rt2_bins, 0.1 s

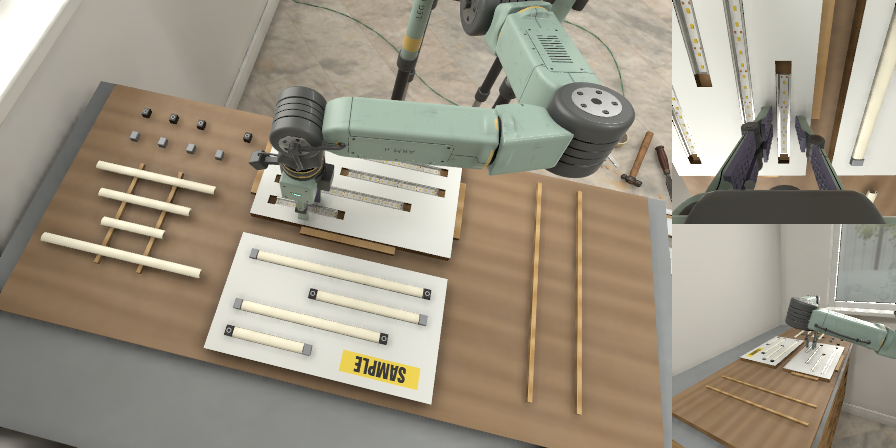R 657 -230 54, 0 0 -100, 100 7 0, 29. Base. Camera 947 -102 737, -36 -9 -93, -30 95 3

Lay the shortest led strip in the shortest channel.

0 129 128 133 128 128 128 192 128 128 128
